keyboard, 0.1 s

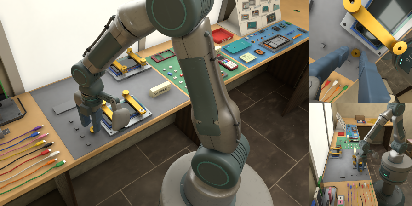R -161 729 639, 0 100 0, 87 0 -49, 31. Base. Camera 760, 4 68 73, 100 -6 0

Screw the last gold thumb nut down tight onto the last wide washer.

> f4
